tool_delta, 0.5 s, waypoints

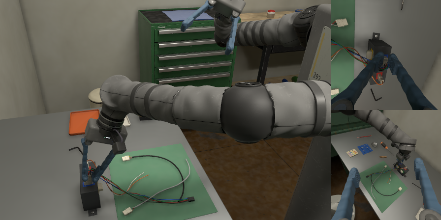R 117 223 764, -46 50 -74, -88 -37 30, 124. L -198 551 566, -37 91 -16, -88 -40 -25, 10. Camera 661, 1 51 86, 100 -1 0

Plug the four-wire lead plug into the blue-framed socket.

R500500500 L500493512500498499490
